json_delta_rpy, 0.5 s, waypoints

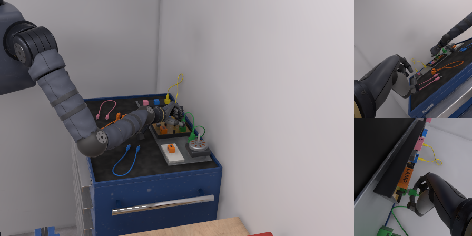R 629 -350 53, 73 -56 -39, 63 78 6, 6, tips 18 32 106, 18 61 108, 6 45 63, -10 43 56, -22 42 51. L 367 114 122, 50 -55 -67, -45 50 -74, 8, tips 17 -30 106, 18 -64 108, 6 -43 74, -10 -40 66, -21 -39 60. Base. Camera -523 -1375 841, 65 61 -45, 70 -71 6

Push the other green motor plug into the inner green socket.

{"right": {"position": {"x": -2.4, "y": -0.4, "z": -9.9}, "rotation": {"roll": 1.6, "pitch": -1.2, "yaw": 0.0}, "grip": 0.00, "thumb": {"thumb_x": 3.0, "thumb_y": 22.0, "thumb_z": -11.5}, "index": {"index_x": 6.0, "index_y": -23.5, "index_z": -17.5}, "middle": {"middle_x": 0.0, "middle_y": 0.0, "middle_z": 0.1}, "ring": {"ring_x": -0.1, "ring_y": 0.0, "ring_z": -0.2}, "little": {"little_x": -0.2, "little_y": 0.0, "little_z": -0.7}}, "left": {"position": {"x": 0.0, "y": -0.1, "z": 0.1}, "thumb": {"thumb_x": -0.2, "thumb_y": 0.0, "thumb_z": 0.1}, "index": {"index_x": -0.2, "index_y": 0.5, "index_z": -0.2}, "middle": {"middle_x": -0.3, "middle_y": -0.1, "middle_z": -0.6}, "ring": {"ring_x": -0.1, "ring_y": -0.9, "ring_z": -0.7}, "little": {"little_x": 0.2, "little_y": 0.0, "little_z": 0.0}}}
